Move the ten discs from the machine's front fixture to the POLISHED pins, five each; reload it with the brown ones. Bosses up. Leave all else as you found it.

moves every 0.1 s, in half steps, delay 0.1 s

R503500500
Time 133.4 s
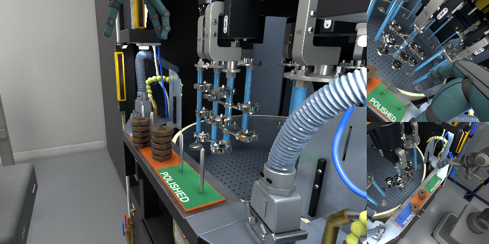C516 R479492364500600500590500543081t513490603i518589604m503590605e383466331

B500505500
B500518500
B500533500
B500539500
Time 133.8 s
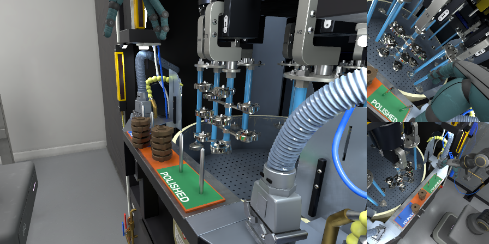C516 R477492367500600500590500543081t513490603i518589604m503590605e382466333

B500534500
B500520500
hold
R505500491
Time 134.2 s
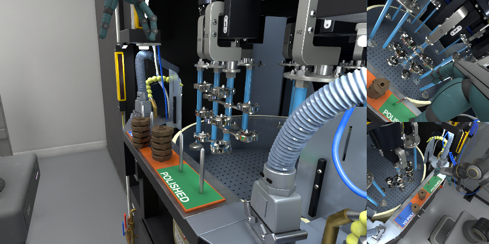C516 R471492380500600500590500543081t513490603i518589604m503590605e376466346

hold
hold
hold
hold
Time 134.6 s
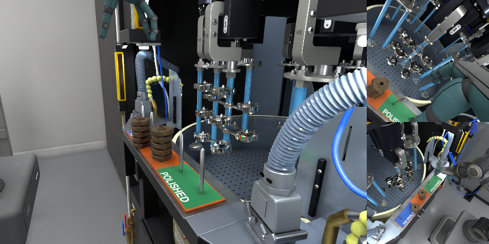C516 R472492379500600500590500543081t513490603i518589604m503590605e376466346

hold
Rm500498500
Ri498500500m500483498
Ri496500500m500460486
Ri496500500m501452466
Ri497500500m502466461
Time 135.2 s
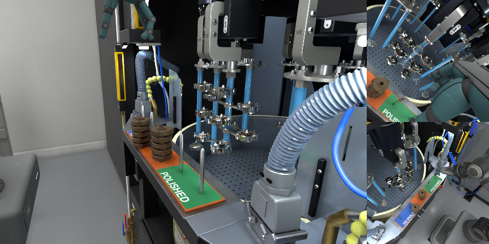C516 R472492379500600500590500543072t513490603i515589604m503561598e376466345

Rm502486471
Rm501497487
hold
hold
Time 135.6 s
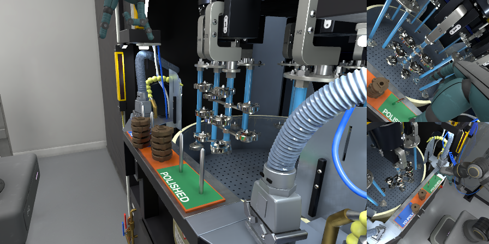C516 R472492379500600500590500543061t513490603i513589604m505537563e376466345

R504502501497500500500
R509512505492498501500
R518528513482496500500
R529548524469492500500
R540566536456488500500
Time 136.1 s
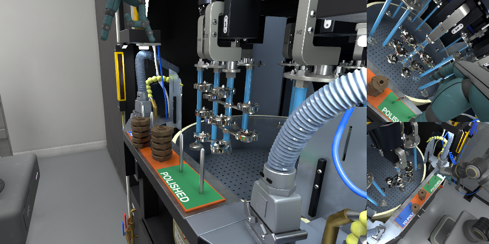C516 R472494379500600496590502544061t513489603i513589604m505537563e378465346

R548580548447482498500e565492534
R554592561443474497500e576494537
R555596575444464492500
R554598592449454489500
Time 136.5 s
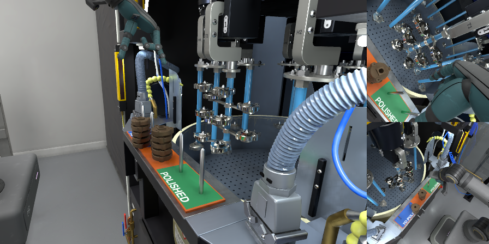C516 R479506385502595469586514550061t513489603i513589604m505537563e387464351

R548590611459446484500e601512517
R538578626471440481500e600518508
R526560637487438478500e596522497
R515536641501438477500e590524489
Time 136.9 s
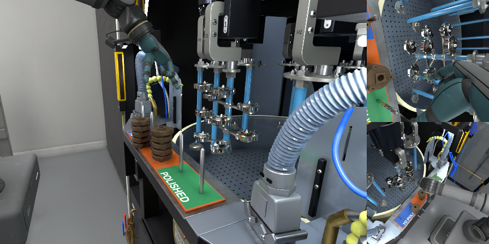C516 R488521401521583448571524566061t513489603i513589604m505537563e404465355

R505510637511442478500e581526481
R497488625518448479500e570528478
R494472607522456480500e557526475
R493464583523466482500e543522476
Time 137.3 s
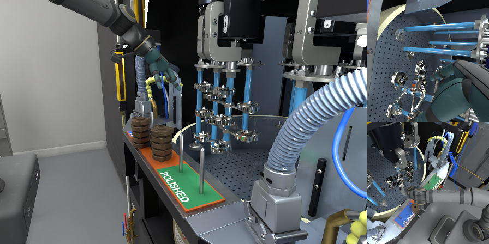C516 R490525424546580461548515586061t513489603i513589604m505537563e418470353

R495464559520474485500e532516480
R496474536515484492500e519510487
hold
hold
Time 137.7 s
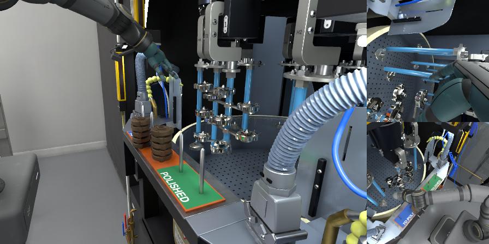C516 R489520436557579477534503594061t513489603i513589604m505537563e424473350

hold
hold
R516500490498492496500t500501500i500499500
R534500481498484490500t500506501i500494501
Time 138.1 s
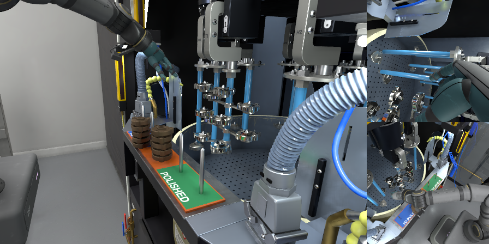C516 R489519437558579480532500595061t513490603i513589604m505537563e424473349

R558500471496476483500t500509501i500491501
R574502465495472481500t500508501i500492501
R586506465496476483500t500506500i500494500
R590510471498482490500t500502500i500498500
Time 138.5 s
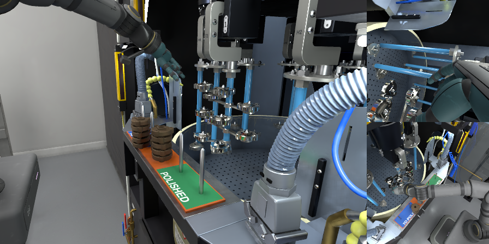C516 R499519433567573487520500598047t513498605i513580605m505537563e427474345

R586514478t500507501i500493501m500500499
R574520486500496497500t500502500i500499500
R556526489e537532500
R534528494
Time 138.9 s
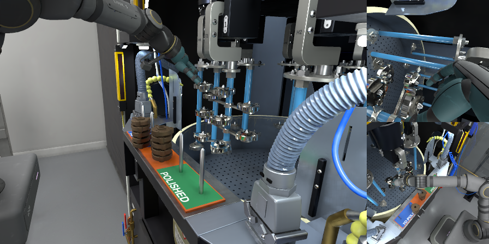C516 R511521430570571490514500599040t513503605i513575606m505537562e435481343

R519520495
R507512498
hold
hold
